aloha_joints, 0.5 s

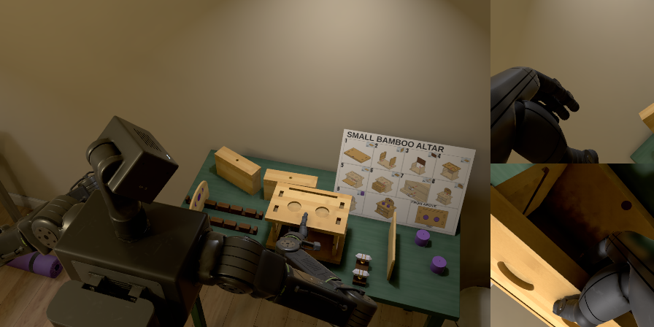R joints 15 54 -58 109 151 48 90, 513 -264 157, 98 0 18, 18 -4 -98, 11, tips 12 25 105, 18 49 105, 3 49 105, -11 48 102, -23 49 91. L joints -11 56 -9 118 2 -10 49, 511 271 265, 66 -24 -71, -67 24 -70, 43, tips 12 -11 104, 18 -67 105, 3 -67 105, -10 -67 102, -24 -69 92. Torso joints 847. Base. Camera -416 -428 1342, 66 25 -70, 30 -95 -6
[-0.200, 0.976, -0.152, 2.054, 0.041, -0.176, 0.855, 0.53, 0.012, -0.011, 0.104, 0.018, -0.067, 0.105, 0.003, -0.067, 0.105, -0.010, -0.067, 0.102, -0.024, -0.069, 0.092, 0.255, 0.941, -1.013, 1.894, 2.635, 0.839, 1.563, 0.14, 0.012, 0.025, 0.105, 0.018, 0.049, 0.105, 0.003, 0.049, 0.105, -0.011, 0.048, 0.102, -0.023, 0.049, 0.091, 0.847, 0.000, 0.000, 0.000]

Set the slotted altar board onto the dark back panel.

[-0.200, 0.975, -0.152, 2.054, 0.041, -0.175, 0.854, 0.54, 0.013, -0.011, 0.104, 0.018, -0.067, 0.105, 0.003, -0.067, 0.105, -0.010, -0.067, 0.102, -0.024, -0.069, 0.092, 0.262, 0.926, -1.039, 1.852, 2.596, 0.825, 1.604, 0.00, 0.010, 0.045, 0.097, 0.017, 0.038, 0.101, 0.004, 0.044, 0.102, -0.010, 0.046, 0.101, -0.023, 0.049, 0.091, 0.847, 0.000, 0.000, 0.000]
